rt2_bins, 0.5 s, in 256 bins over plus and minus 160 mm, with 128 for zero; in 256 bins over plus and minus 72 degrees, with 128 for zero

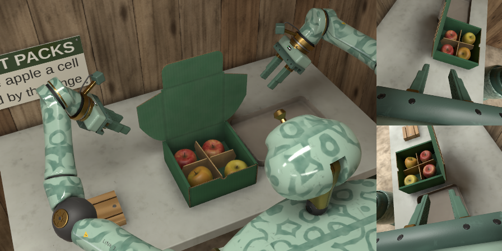R 651 -216 222, 6 67 -74, 100 -9 0, 39. L 650 225 225, 6 -68 -73, -100 -9 0, 40. Base. Camera -267 382 1070, 68 -26 -69, -39 -92 -4

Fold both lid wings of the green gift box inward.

0 142 134 114 96 130 135 164 141 117 117 159 131 121 169 128 128 128
